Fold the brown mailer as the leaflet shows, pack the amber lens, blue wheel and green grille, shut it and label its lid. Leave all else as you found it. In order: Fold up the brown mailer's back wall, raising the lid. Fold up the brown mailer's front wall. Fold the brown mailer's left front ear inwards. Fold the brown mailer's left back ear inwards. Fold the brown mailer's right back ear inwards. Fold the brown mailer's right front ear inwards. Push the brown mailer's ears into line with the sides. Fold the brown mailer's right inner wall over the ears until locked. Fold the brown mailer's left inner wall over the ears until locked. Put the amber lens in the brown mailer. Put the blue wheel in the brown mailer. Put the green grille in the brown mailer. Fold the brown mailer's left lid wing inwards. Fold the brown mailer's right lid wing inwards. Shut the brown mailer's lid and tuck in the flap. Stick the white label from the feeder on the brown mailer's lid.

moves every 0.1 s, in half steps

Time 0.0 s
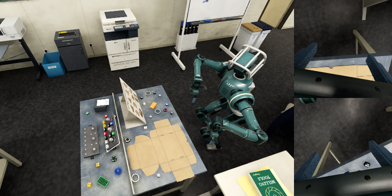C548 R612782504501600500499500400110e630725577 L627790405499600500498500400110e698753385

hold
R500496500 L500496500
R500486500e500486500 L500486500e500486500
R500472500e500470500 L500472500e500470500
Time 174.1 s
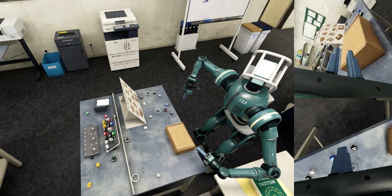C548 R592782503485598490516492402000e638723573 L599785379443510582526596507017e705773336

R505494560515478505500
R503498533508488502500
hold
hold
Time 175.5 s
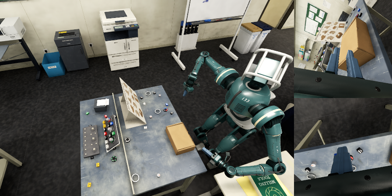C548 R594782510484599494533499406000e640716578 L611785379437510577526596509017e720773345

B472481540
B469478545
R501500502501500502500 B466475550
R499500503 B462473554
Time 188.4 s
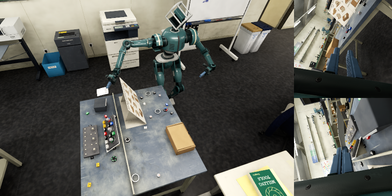C548 R407773527464526410509597524000e449716631 L652785591423510437491596525017e686774700

R530482612492504502500
R530484612495502503500
R530482612495502503500
R530482612495502503500
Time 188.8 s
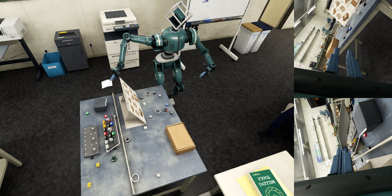C548 R414769551461521410508598519000e448706650 L652785591423510437491596525017e686774700

R529484606494504501500
R524486585494502501500
R517490562497502502500
R509496532
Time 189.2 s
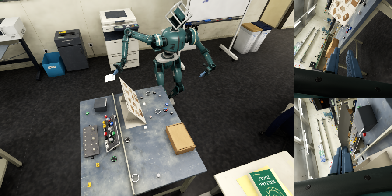C548 R418765567459518411508598516000e451700664 L652785591423510437491596525017e686774700

hold
R500502500
hold
hold
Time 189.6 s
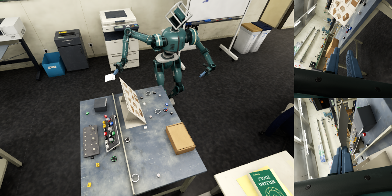C548 R418766568459518411507598516000e452699665 L652785591423510437491596525017e686774700

hold
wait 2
R498502501
hold
R500500500
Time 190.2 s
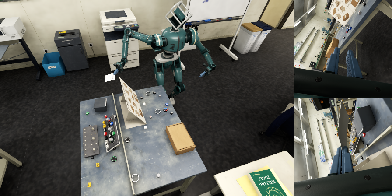C548 R418766568459518411507598516000e452699665 L652785591423510437491596525017e686774700

hold
B502502498
B508506492
B516511484
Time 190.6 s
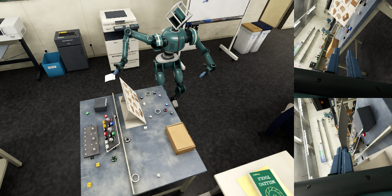C548 R418766568458518411508598516000e453699665 L652785589422510438492596525017e687774698

B525517475
B533523466
B540527459
B544530455
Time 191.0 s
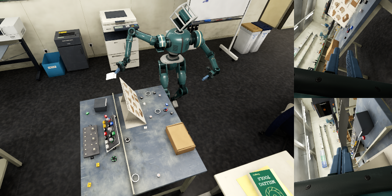C548 R421766574450518415509598515000e465699667 L656785573417510445494596526017e701774678

B548532451
B550534448
B551534448
B550533449
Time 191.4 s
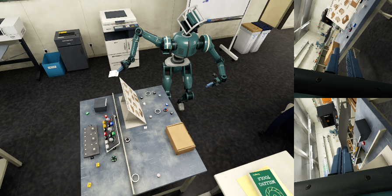C548 R427766582438518424511598514000e484699668 L659785546410510458498596527017e719774644

B547531452
B543529456
B537526462
B530521469
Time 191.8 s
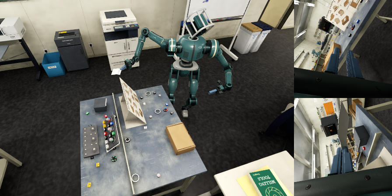C548 R434766588428518432513598512000e501699666 L659785522405510470501596527017e731774611

B522515476
B514510485
B507505493
B505503494
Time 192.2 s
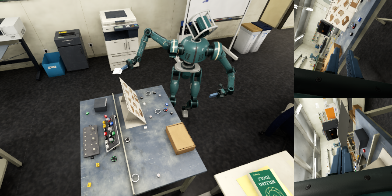C548 R436766591425518436513598511000e507699665 L658785514404510475503596527017e735774599

B510506487
B518513477
B526519466
B534523457
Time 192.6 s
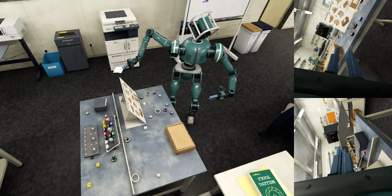C548 R438766595421518441514598511000e514699665 L655785505402510481504596526017e737774585

B540526450
B545529444
B549531439
B552533435
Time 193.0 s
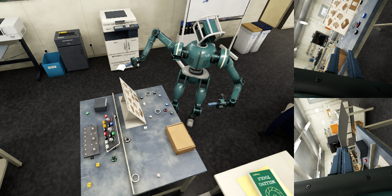C548 R445766606413517454516598508000e531699662 L644785482401510497509596525017e738774548

B554534432
B554534431
B553533433
B551532436
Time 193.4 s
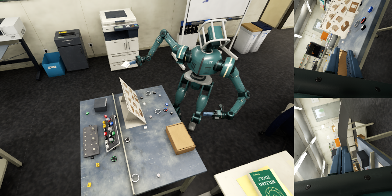C548 R456766618405518472517598505000e551699656 L626785456402510517514596523017e731774502

B548530440
B543528445
B538525452
B531521460
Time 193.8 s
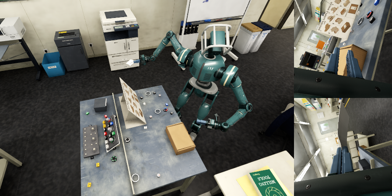C548 R466766625402518488517598502000e567699647 L608785438406510533517596521017e719774466

B524516469
B517511478
B509506488
hold
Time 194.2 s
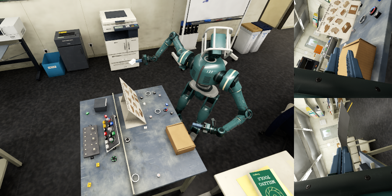C548 R471766628402518495518598501000e573699643 L599785431409510539519596520017e712774452

hold
hold
hold
hold
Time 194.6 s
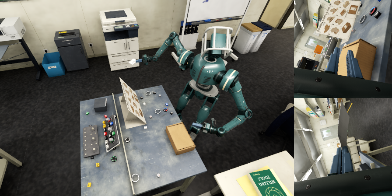C548 R471766628402518495518598501000e573699643 L599785432409510539519596519017e712774452

hold
R510502473500490500500 L493500492490508499483
R521504444500480500500 L486500485478516499500
R531506417500470500500 L481500479472520500500
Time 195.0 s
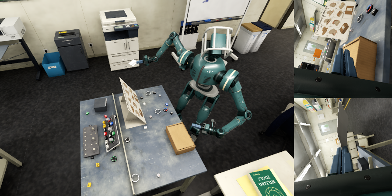C548 R474766621403518486517598502000e573699643 L598785429412514545520598508000e709773449

R535508401500464500500 L478502478469522499500
R540510394500462500500 L475500477464526498500
R541510391500460500500 L473500474461528497500
R539510392500460500500 L474500471461530497500
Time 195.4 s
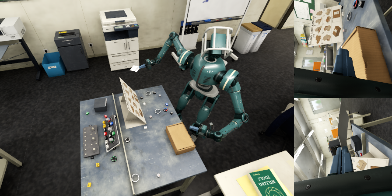C548 R482768598410518460516598507000e572699643 L592786424421529555520596479000e698771440

R539510392500460500500 L474502471461530497500
R540510389500460500500 L474500471460528498500
R541510391500460500500 L474500471460528498500
R541508391500460500500e464512491 L472500472460530498500
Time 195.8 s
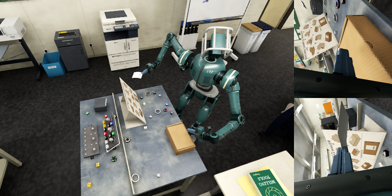C548 R491770575426518436513598511000e566700641 L587785418435547559514585449000e685766431

R541506391500462500500e463520489 L472502472461528497500
R540506394500462500500e460522486 L472502472462528499500
R543506394500462500500e456520484 L474500471461528500500
R543504394500464500500e455524482 L474500471460528498500
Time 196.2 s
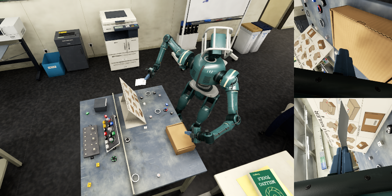C548 R500772553446517418510598514000e558704639 L581786412447564556501566425000e672760426

R544504393500466500500e454528481 L474500471461528497500
R546502392500466500500 L472502472461528497500
R547502394500468500500 L472502472460530498500
R545500395500470500500 L474500471460530498500
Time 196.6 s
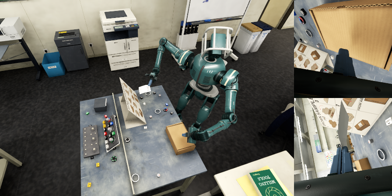C548 R510772530467517407506599516000e547710634 L576786406460580545484542411000e661752424

R546498397500470500500 L475500473460528498500
R550496395500470500500 L474500471460528498500
R551496396502474499500 L472500472462528499500
R551498396503478501500 L476500475465526500500
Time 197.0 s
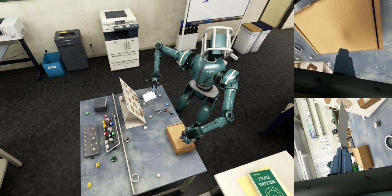C548 R520771508486518403503598518000e536718625 L570786400469591528466517408000e652746423

R554498397503480501500 L481502479469522499500
R556498398503484498500 L482502481474518499500
R557498400503490498500e449536421 L484500484478516499500
R558498404504494500500e448522407 L491500492486510499500
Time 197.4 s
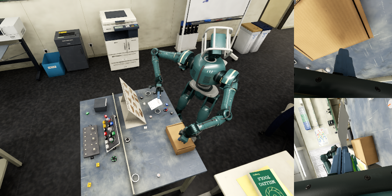C548 R532771486496520402502598520000e525727610 L567786397473595515454501411000e648743424

R556500410507498500500
R556504410511502498500
R560506408511504498500
R561508407511508498500e473494354
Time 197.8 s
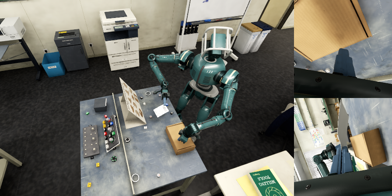C548 R545772467496526404502597526000e516729586 L567786396473595514454500411000e648743424

R563508410512512497500e488492348
R565508409512516497500e502492344
R566508411514518496500
R568508410515518498500
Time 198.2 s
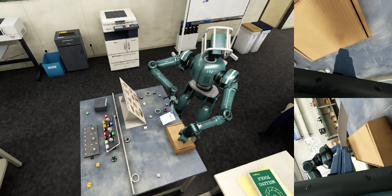C548 R558774448485536408508593535000e516728553 L567786396473595514454500411000e648743424

R568506410513518499500
R569508411512518497500e565502365
R566508415512518497500
R556504428511514498500
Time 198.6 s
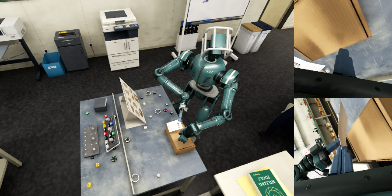C548 R572775429474544414513590542000e529728525 L567786396473595514454500411000e648743424

R542504448508510498500
R522502471505506497500
R508502491502502499500
R502500499
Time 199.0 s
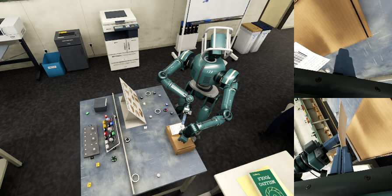C548 R576776424471547417516588544000e537729517 L567786396473595514454500411000e648743424

hold
hold
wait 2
L501500502
hold
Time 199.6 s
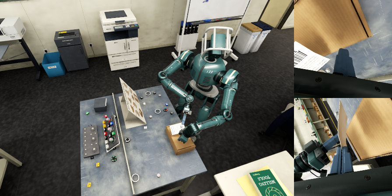C548 R576776424471547416516588544000e537730517 L567786397473595514454500411000e648743424

hold
hold
R511512487
R522524478
R527534479e532518475
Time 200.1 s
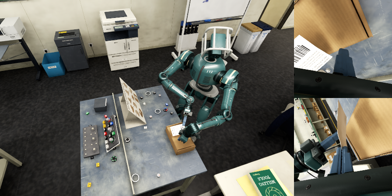C548 R579778422471547417516588544000e539732515 L567786397473595514454500411000e648743424

R522536490
R515540503
R509540511
R503540517
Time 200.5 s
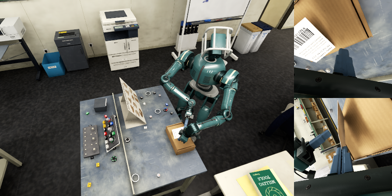C548 R582786422471547416516588544000e543736513 L567786397473595514454500411000e648743424

R499538519
R499534519
R501530518
R500520512
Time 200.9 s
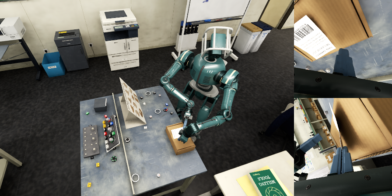C548 R582793425471547416516588544000e542741515 L567786397473595514454500411000e648743424

hold
hold
hold
hold
hold
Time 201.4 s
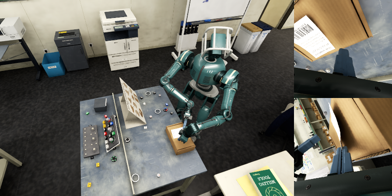C548 R582794426471547416516588544000e542742515 L567786397473595514454500411000e648743424

R503498501
hold
hold
hold
